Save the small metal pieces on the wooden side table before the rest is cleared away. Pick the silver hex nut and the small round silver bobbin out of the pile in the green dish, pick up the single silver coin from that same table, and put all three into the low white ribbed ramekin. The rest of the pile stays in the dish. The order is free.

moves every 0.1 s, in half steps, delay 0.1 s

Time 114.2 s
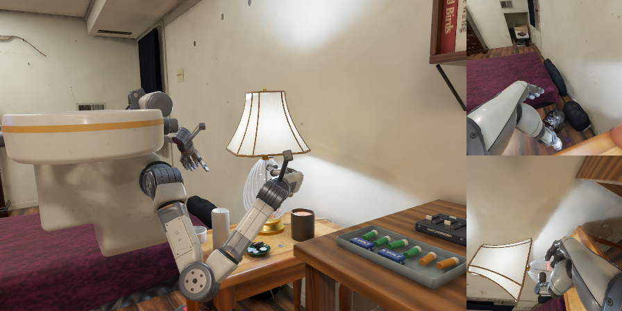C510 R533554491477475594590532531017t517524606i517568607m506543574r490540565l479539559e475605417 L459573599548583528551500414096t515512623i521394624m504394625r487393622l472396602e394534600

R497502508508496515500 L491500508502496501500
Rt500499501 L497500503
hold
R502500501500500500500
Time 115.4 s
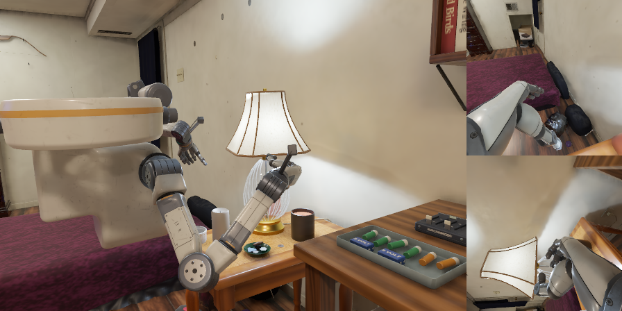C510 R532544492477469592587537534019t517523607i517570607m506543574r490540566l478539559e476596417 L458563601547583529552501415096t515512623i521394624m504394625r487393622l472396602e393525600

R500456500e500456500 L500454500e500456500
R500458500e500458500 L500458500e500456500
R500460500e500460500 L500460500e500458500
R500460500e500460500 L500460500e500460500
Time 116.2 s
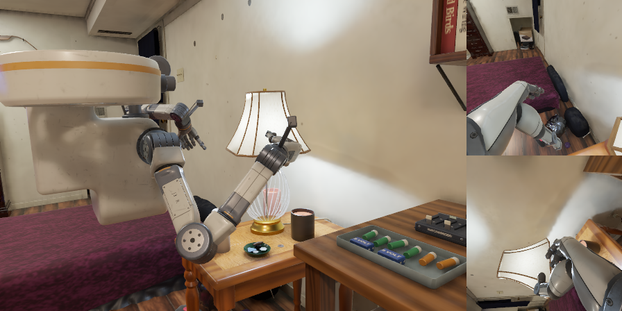C510 R532530492477470592587537534019t517523607i517570607m506543574r490540566l478539559e475581417 L458549600547583529552501415096t515512623i521394624m504394625r487393622l472396602e393510600

R500498500 L500498500
hold
hold
R499502502504498508500
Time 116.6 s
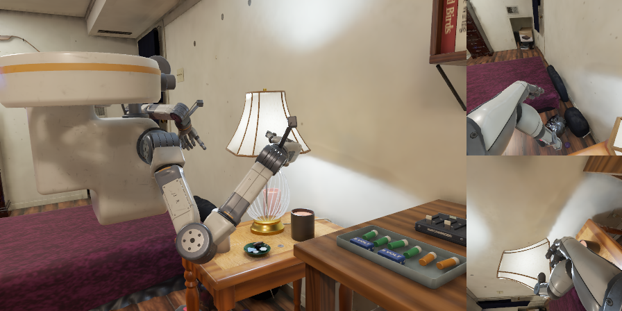C510 R532530492477469592586537534019t517523607i517570607m506543574r490540566l478539559e475581417 L458549600547583529552501415096t515512623i521394624m504394625r487393622l472396602e393510600

R497508508509496518500
R498514512513494530500
R497516516518490540500
R496520518521490545500
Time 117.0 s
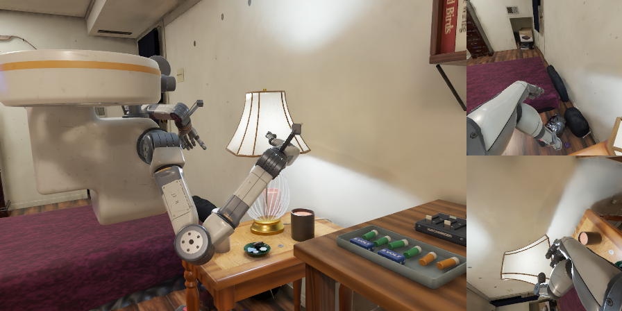C510 R532533495482453587573552544019t517523607i517570607m506543574r490540566l478539559e473583419 L458549600547583529552501415096t515512623i521394624m504394625r487393622l472396602e393510600

R496524518520490547500
R496524518518490546500
R499524516517490544500
R499524516518490546500
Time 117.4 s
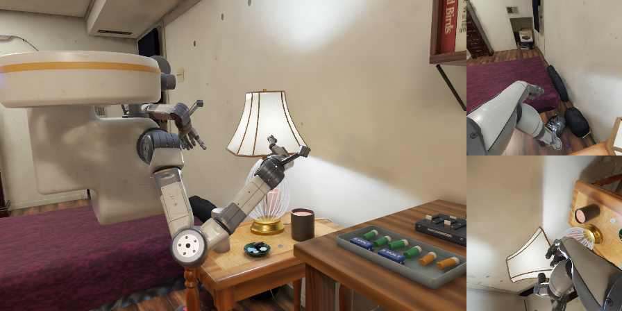C510 R532537498493439579552565555019t517523607i517570607m506543574r490540566l478539559e470586421 L458549600547583529552501415096t515512623i521394624m504394625r487393622l472396602e393510600

R498526518518492548500
R498528518516492547500
R497528516516492547500
R499528516516492547500
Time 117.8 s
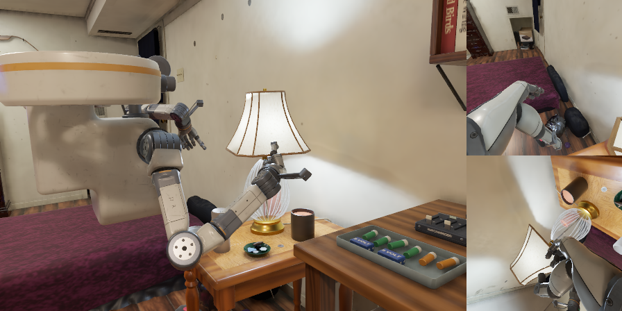C510 R532542501513429570524570567019t517523607i517570607m506543574r490540566l478539559e466588422 L458549600547583529552501415096t515512623i521394624m504394625r487393622l472396602e393510600

R498528518514492547500
R499532516512494546500
R499532516511494548500
R499534516511494548500
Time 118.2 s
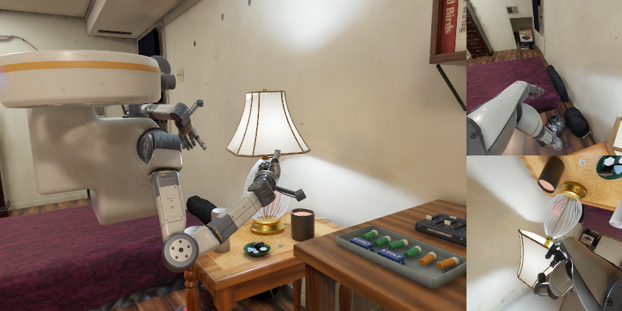C510 R533549504535430563496566575019t517523607i517570607m506543574r490540566l478539559e464588422 L458549600547583529552501415096t515512623i521394624m504394625r487393622l472396602e393510600

R499534516511494550500
R499536516511496550500
R499536516509496549500
R499538516509496549500
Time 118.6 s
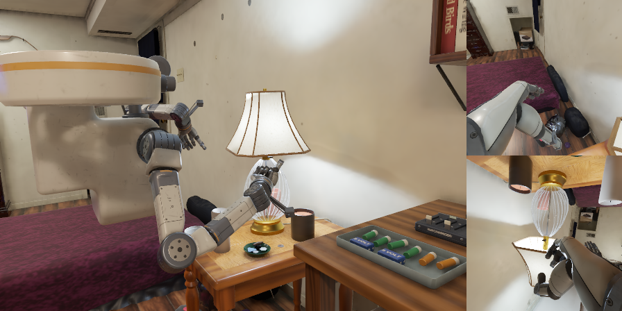C510 R534557508557442559471552580019t517523607i517570607m506543574r490540566l478539559e463587420 L458549600547583529552501415096t515512623i521394624m504394625r487393622l472396602e393510600

R499538515507498549500
R500540513506498551500
R498540512506498551500
R498540512505500550500
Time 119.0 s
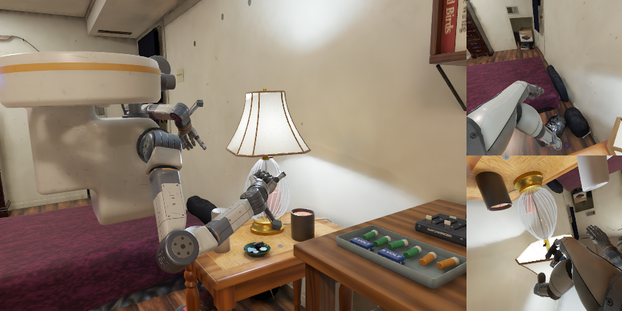C510 R534567511574463557453533582019t517523607i517570607m506543574r490540566l478539559e465584416 L458549600547583529552501415096t515512623i521394624m504394625r487393622l472396602e393510600

R498542512504502552500
R499540508505504550500
R499540508505506550500
R497538508503506549500
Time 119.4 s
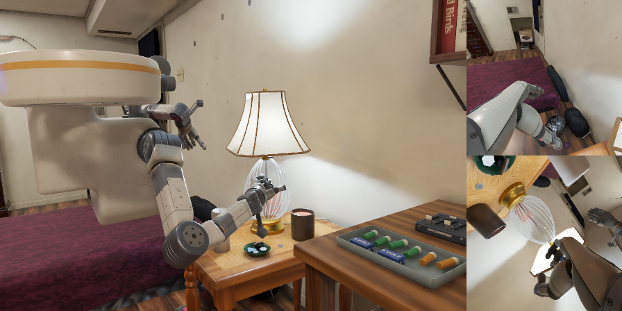C510 R534577513584491553447510584019t517523607i517570607m506543574r490540566l478539559e472576410 L458549600547583529552501415096t515512623i521394624m504394625r487393622l472396602e393510600

R498538506505508550500
R499538504505510550500
R501538503505512550500
R502534501505514548500
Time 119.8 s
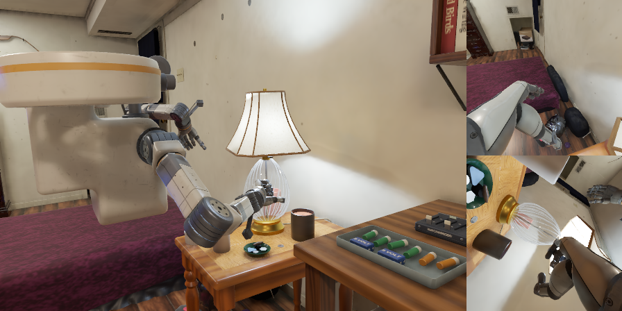C510 R534586514585521547454488588019t517523607i517570607m506543574r490540566l478539559e486562407 L458549600547583529552501415096t515512623i521394624m504394625r487393622l472396602e393510600

R499534502507514549500
R499532504507514549500
R498530506508516547500
R501526504508518545500
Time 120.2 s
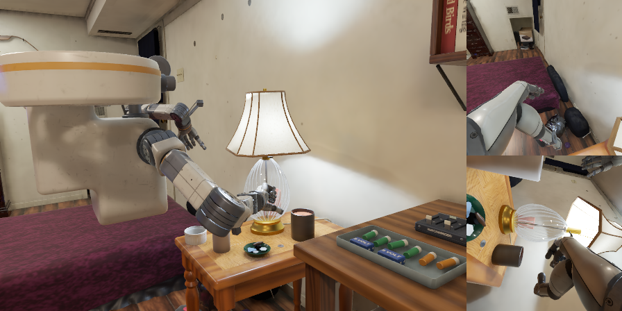C510 R534594514578549539473469591019t517523607i517570607m506543574r490540566l478539559e490560409 L458549600547583529552501415096t515512623i521394624m504394625r487393622l472396602e393510600

R500526506508520547500
R500524506508520547500
R500522506508520545500
R501520504508520540500
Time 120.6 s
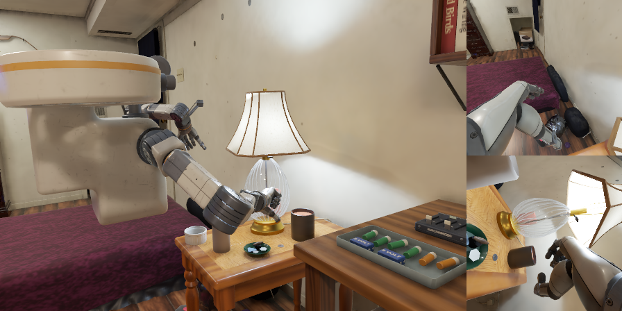C510 R533601515562571532500459591019t517523607i517570607m506543574r490540566l478539559e493560412 L458549600547583529552501415096t515512623i521394624m504394625r487393622l472396602e393510600

R501516504506518538500
R501512504507516530500
R501510504504512520500
R499506502502506513500
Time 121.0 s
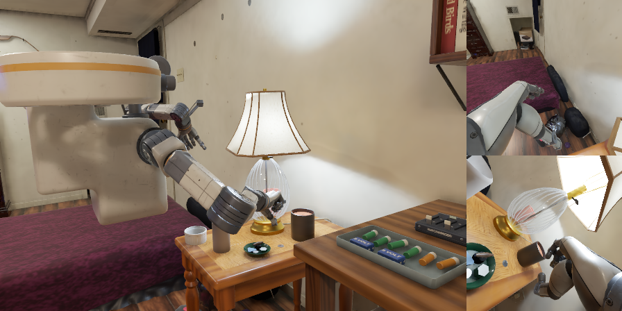C510 R533605515548583529522457588019t517523607i517570607m506543574r490540566l478539559e495561415 L458549600547583529552501415096t515512623i521394624m504394625r487393622l472396602e393510600

hold
hold
R505508510496502507500
R508516520493504515500
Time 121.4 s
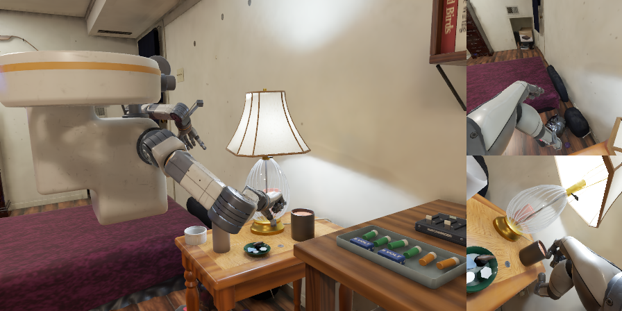C510 R533606516545585528524459588019t517523607i517570607m506543574r490540566l478539559e496561416 L458549600547583529552501415096t515512623i521394624m504394625r487393622l472396602e393510600

R511524529489504520500
R511530535485504525500
R515536539484504528500
R515540539484504528500
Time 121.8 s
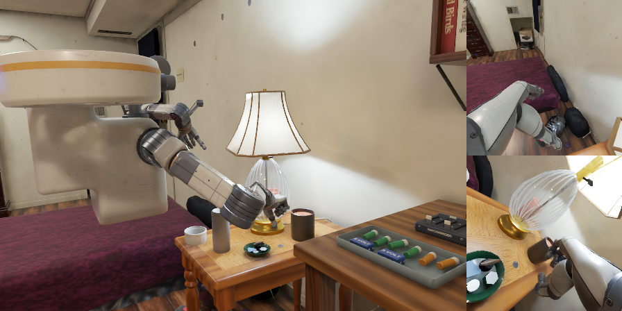C510 R535613523530594518533472590019t517523607i517570607m506543574r490540566l478539559e503562427 L458549600547583529552501415096t515512623i521394624m504394625r487393622l472396602e393510600

R515546539482506528500
R513550538485506527500
R511550535485504525500
R511546529487504521500
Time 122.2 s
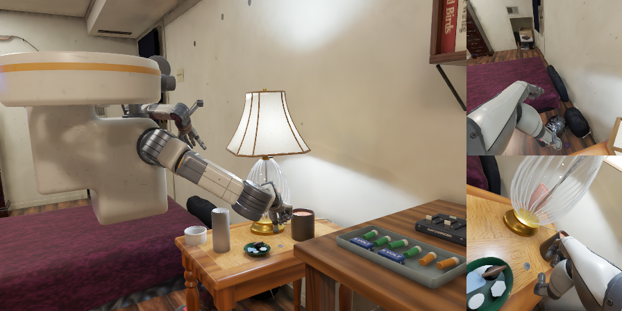C510 R537624530510599505540491591019t517523607i517570607m506543574r490540566l478539559e508564441 L458549600547583529552501415096t515512623i521394624m504394625r487393622l472396602e393510600

R511536525491504516500
R507524517494502513500
R503512509
R501506503499500502500
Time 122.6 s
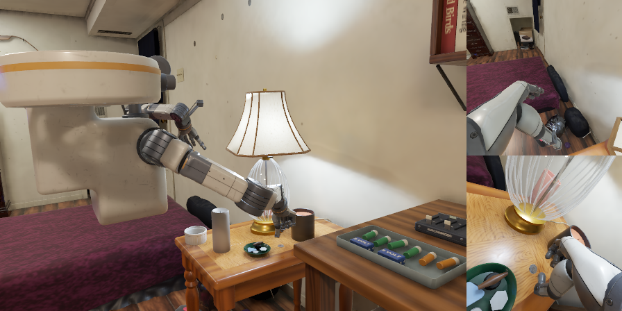C510 R538629534500600500542500591019t517523607i517570607m506543574r490540566l478539559e510565450 L458549601547583529552501415096t515512623i521394624m504394625r487393622l472396602e393510600

hold
hold
hold
R500512500
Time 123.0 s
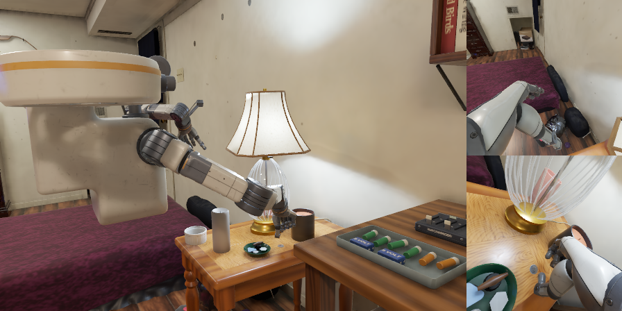C510 R538630534500600500542500591019t517523607i517570607m506543574r490540566l478539559e509565450 L458549600547583529552501415096t515512623i521394624m504394625r487393622l472396602e393510600

R497524501
R496532501
R497532501
R500530500
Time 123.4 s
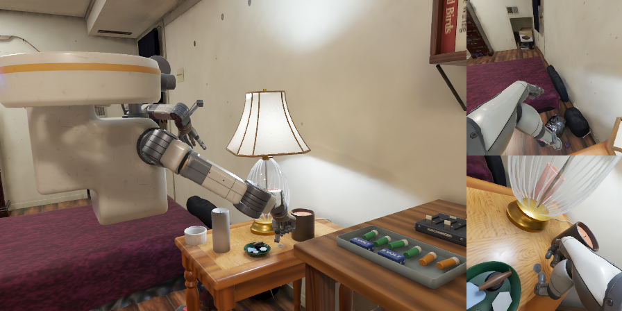C510 R538636534500600500542500591019t517523607i517570607m506543574r490540566l478539559e508567451 L458549600547583529552501415096t515512623i521394624m504394625r487393622l472396602e393510600

R500524500
R500518500
R500512500
R500506500
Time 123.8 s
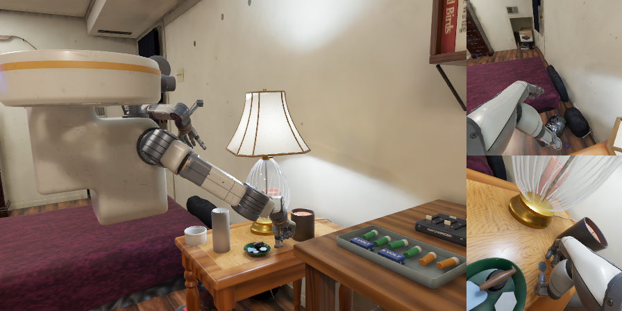C510 R538640534500600500542500591019t517523607i517570607m506543574r490540566l478539559e507569453 L458549600547583529552501415096t515512623i521394624m504394625r487393622l472396602e393510600

hold
hold
hold
hold
